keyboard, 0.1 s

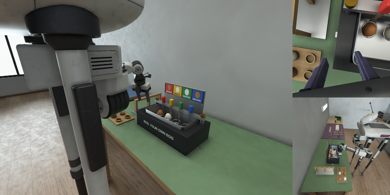R -19 311 842, 15 95 26, 87 -1 -49, 55. Base. Camera 1275, 0 33 94, 100 1 0

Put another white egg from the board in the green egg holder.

> a21 f6 w13 q4
